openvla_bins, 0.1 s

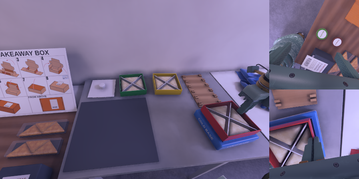R 416 80 464, -3 71 70, 98 -12 16, 2. L -463 270 178, 1 70 71, -35 -66 66, 110. Base. Head -21 46. Camera 471, 0 -70 -71

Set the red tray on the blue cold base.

129 126 126 128 128 128 1 128 128 128 128 128 128 255 128 128 128 128 128
